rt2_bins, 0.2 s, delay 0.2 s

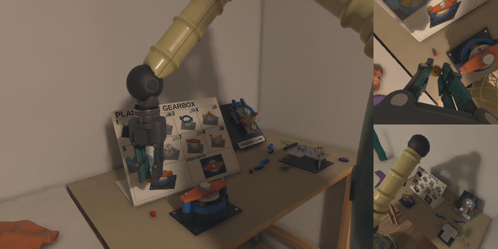R 637 -69 138, 1 0 -100, -94 -35 -1, 22. Base. Camera 198 386 431, 56 -79 -26, -82 -57 -3

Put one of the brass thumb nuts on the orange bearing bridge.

0 107 119 128 128 128 156 255 128 128 128
